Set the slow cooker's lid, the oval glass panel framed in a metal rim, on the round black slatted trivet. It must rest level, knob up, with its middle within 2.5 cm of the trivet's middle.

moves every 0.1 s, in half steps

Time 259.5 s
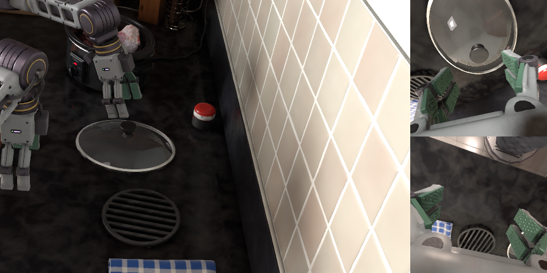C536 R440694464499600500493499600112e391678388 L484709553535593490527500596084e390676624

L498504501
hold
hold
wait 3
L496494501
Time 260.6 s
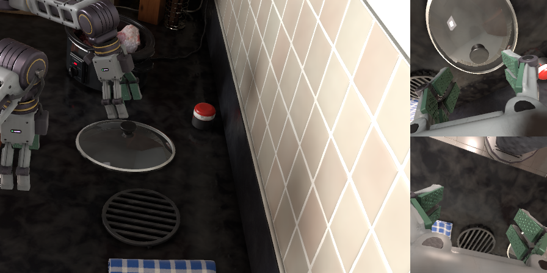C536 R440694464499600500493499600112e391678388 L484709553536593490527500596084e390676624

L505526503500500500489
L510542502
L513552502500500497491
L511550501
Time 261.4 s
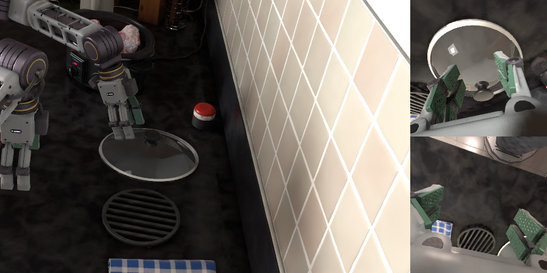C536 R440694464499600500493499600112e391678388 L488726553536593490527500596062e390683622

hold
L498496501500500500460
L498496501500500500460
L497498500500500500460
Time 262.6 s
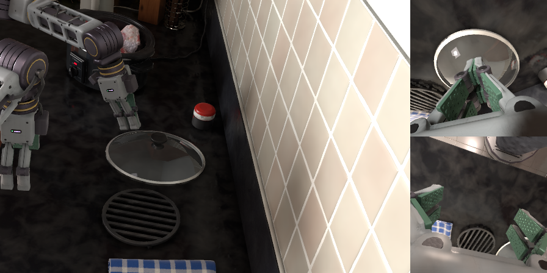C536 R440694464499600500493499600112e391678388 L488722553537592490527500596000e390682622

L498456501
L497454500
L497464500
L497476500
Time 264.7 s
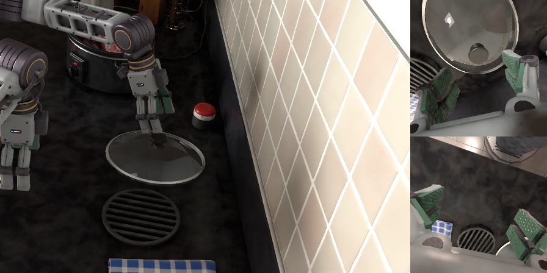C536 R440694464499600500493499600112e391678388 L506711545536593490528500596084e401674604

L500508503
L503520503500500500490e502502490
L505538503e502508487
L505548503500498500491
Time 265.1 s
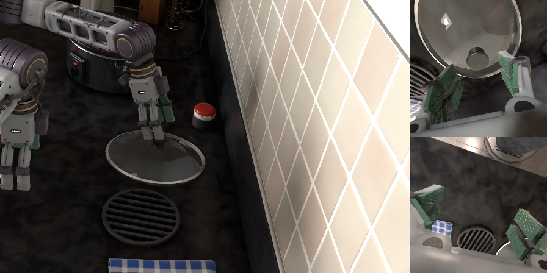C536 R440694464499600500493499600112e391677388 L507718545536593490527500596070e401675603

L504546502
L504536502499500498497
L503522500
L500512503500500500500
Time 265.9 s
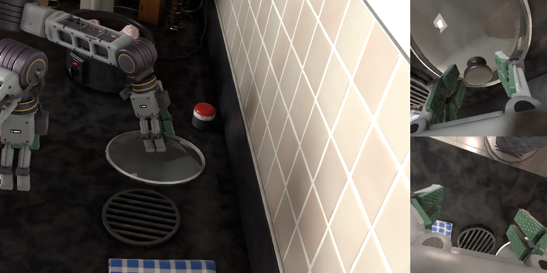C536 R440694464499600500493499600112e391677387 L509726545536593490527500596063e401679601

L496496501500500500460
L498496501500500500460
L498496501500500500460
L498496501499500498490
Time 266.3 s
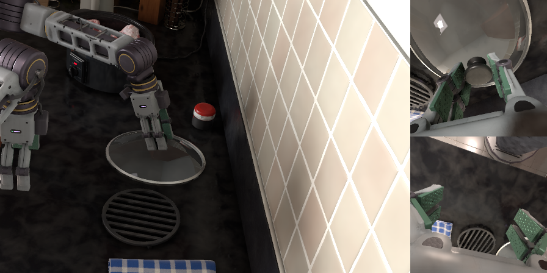C536 R440694464499600500493499600112e391677387 L509726545536593490527500596042e401679601

L496496501499500498490
L496496501500500500490
L496490501
L496484501
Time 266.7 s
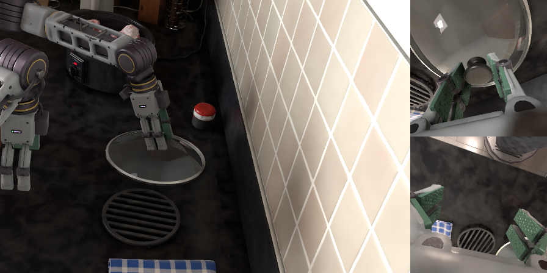C536 R440694464499600500493499600112e391677387 L509726545536593490527500596042e401679601

L498470501
L497456500
L496446501
L496446501
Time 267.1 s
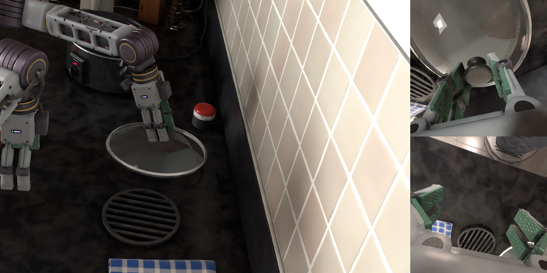C536 R440694464499600500493499600112e391677387 L509719545536593490527500596042e401677601

L497458503
L496474501
L497484503
hold
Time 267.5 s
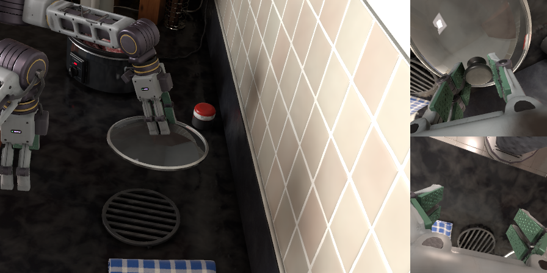C536 R440694464499600500493499600112e391677387 L509714545536593490527500596042e402675601

hold
hold
L494492490
L493492474
L492492454e511490467
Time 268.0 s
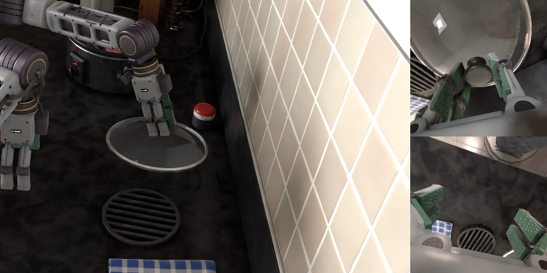C536 R440694464499600500493499600112e391677387 L509714543536593490527500596042e402675600

L490490437e513488457
L486488417e516492442
L484490402e514494430
L483488398499500498500e514492424
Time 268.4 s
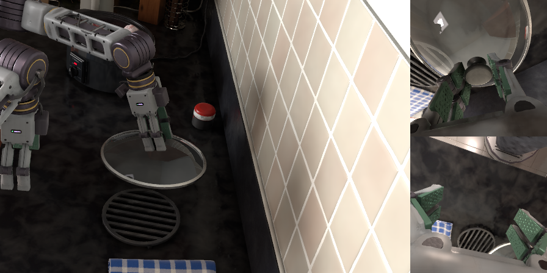C536 R440694464499600500493500600112e391677387 L507713524536593490527500596042e405673589

L483488398e510488423
L485490400e509486413
L486490401e504482410
L484498408
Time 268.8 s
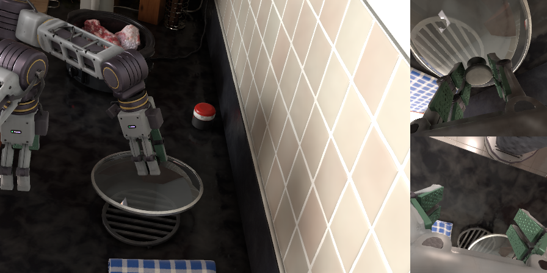C536 R440694464499600500493499600112e391677388 L505712501536593490527500596042e407670572

L486502420
L489514438
L492520460
L493520482
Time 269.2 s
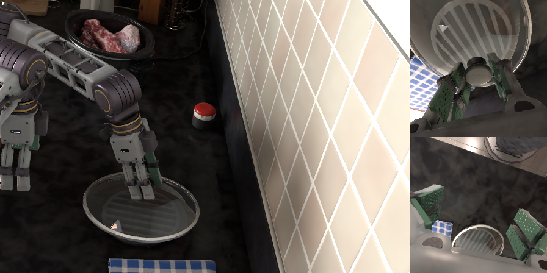C536 R440694464499600501493499600112e391677388 L503715487536593490527500596042e405669558

L494514500
L495504504
hold
hold
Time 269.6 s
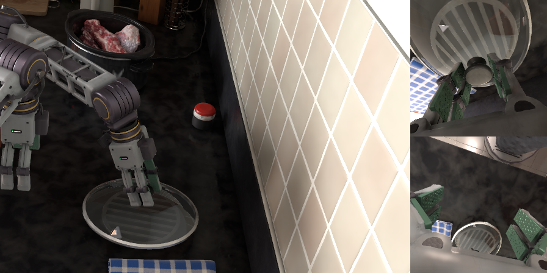C536 R440694464499600500493499600112e392677388 L503719486536593490527500596042e405671557

hold
hold
hold
L494492505
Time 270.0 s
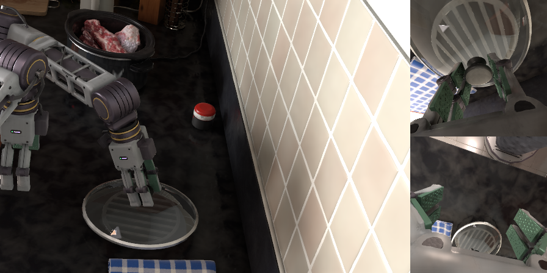C536 R440694464499600501493499600112e391677388 L503719485536593490527500596042e405671557

hold
L494492505
hold
hold
hold
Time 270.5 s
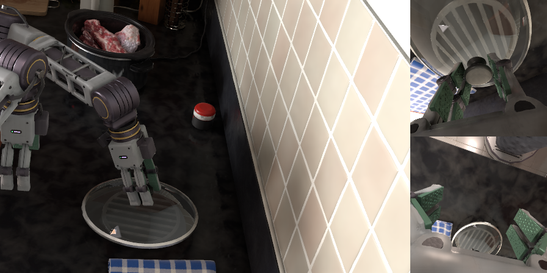C536 R440694464499600501493499600112e391677388 L503719486536593490527500596042e405671558

L497498503
L498502504
L498504504
L497502503
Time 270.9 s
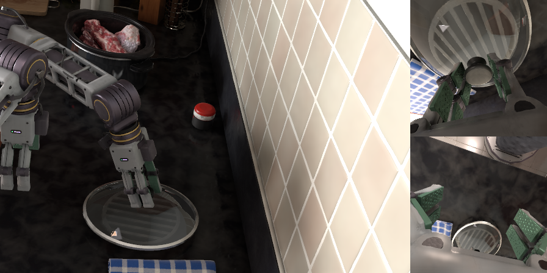C536 R440694464499600501493499600112e391677388 L503721486536593490527500596042e405671557

L495504504
L495504504
L495504504
L495502504
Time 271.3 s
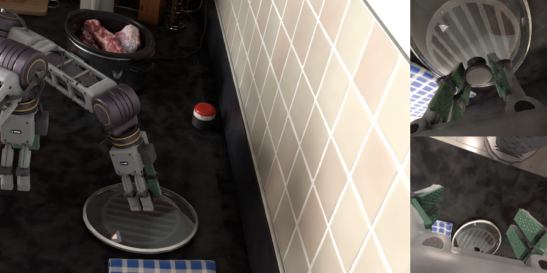C536 R440694464499600501493499600112e391677388 L504723486536593490527500596042e404672557

L495502504
L495502504
L494506502
L494494502
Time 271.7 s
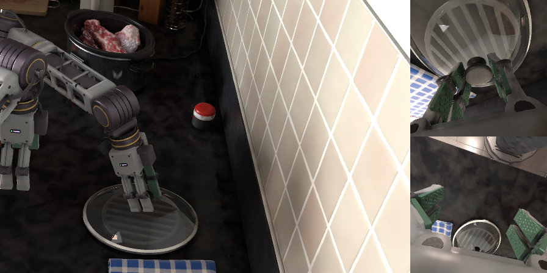C536 R440694464499600500493499600112e391677388 L503724486537592490527499596042e404673557

hold
hold
hold
hold
hold
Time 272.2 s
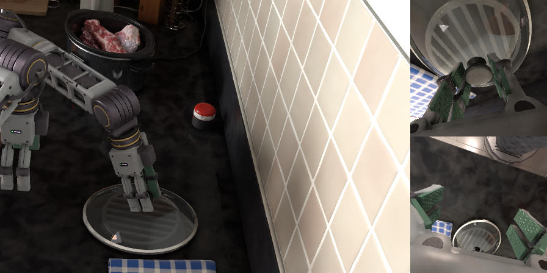C536 R440694464499600501493499600112e391677388 L503724486536593490527500596042e404673557

L497496503500500500518
hold
hold
hold
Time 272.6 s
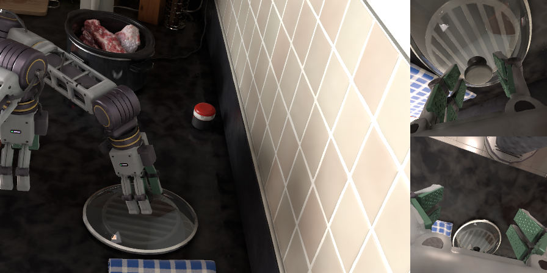C536 R440694464499600501493499600112e391677388 L504724486536593490527500596060e404673556

L495496504499500498540
L493486504499500498540
L491474505500500500540
L485456505500500500527
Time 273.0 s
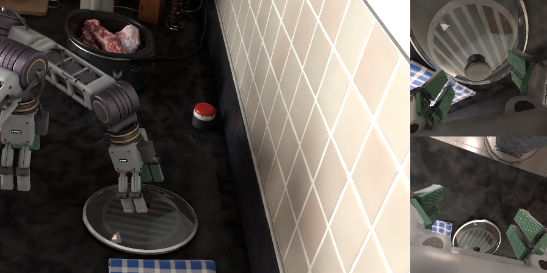C536 R440694464499600501493499600112e391677388 L503721486537593490527500596100e405672558

L481440506
L474424509
L468418512
L468422512
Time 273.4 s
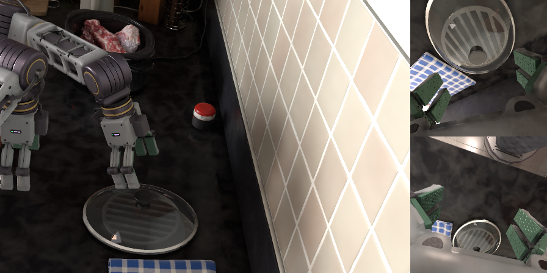C536 R440694464499600501493499600112e391677388 L497704488537592490527500596112e406669565

L471436509e505474512
L480456507
L488472505
L493486504
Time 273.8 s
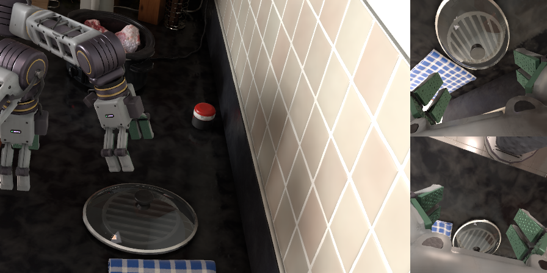C536 R440694464499600501493499600112e391677388 L494696489537592490527500596112e407665568

hold
hold
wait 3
L497498500
hold
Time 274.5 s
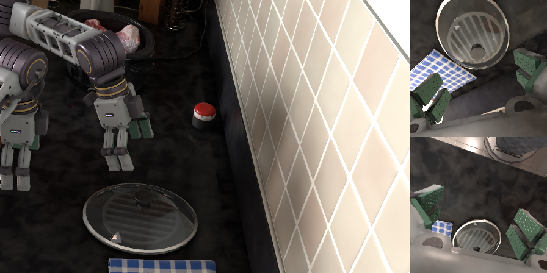C536 R440694464499600501493499600112e391677388 L494696489536593490527500596112e407665568

hold
hold
hold
L497496503
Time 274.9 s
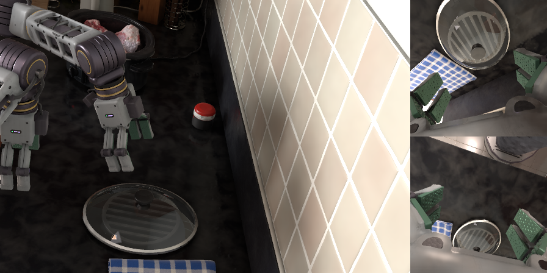C536 R440694464499600501493499600112e391677388 L494696489537593490527500596112e407665568

hold
hold
hold
hold
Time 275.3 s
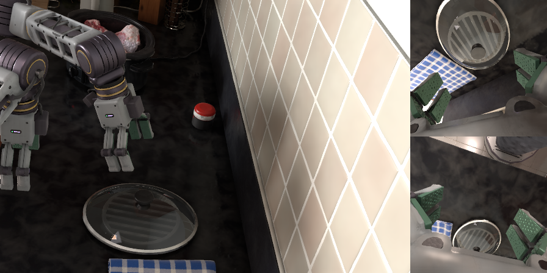C536 R440694464499600501493499600112e391677388 L494696489537593490527500596112e407665568

done
